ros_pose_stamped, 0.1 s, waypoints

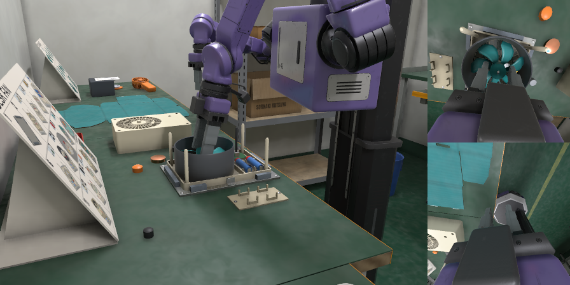R 312 -385 918, 0 0 -100, -85 -53 0, 31. L 394 153 872, 24 5 -97, 23 -97 0, 45. Base. Camera 508 963 1163, -16 -93 -32, -98 17 -1
right_pose: {position: {x: 0.3123, y: -0.3850, z: 0.9178}, orientation: {x: -0.874, y: 0.486, z: -0.001, w: 0.001}}
right_gripper: {position: 0.0307}
left_pose: {position: {x: 0.3937, y: 0.1534, z: 0.8722}, orientation: {x: -0.986, y: -0.114, z: -0.121, w: 0.013}}
left_gripper: {position: 0.0446}
base: {forward: 0.0000, left: 0.0000, turn_left: 0.000}

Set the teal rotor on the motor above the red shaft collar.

right_pose: {position: {x: 0.3119, y: -0.3846, z: 0.9181}, orientation: {x: -0.874, y: 0.486, z: -0.001, w: 0.000}}
left_pose: {position: {x: 0.3952, y: 0.1528, z: 0.8897}, orientation: {x: -0.986, y: -0.110, z: -0.122, w: 0.015}}
base: {forward: -0.0001, left: 0.0000, turn_left: 0.000}
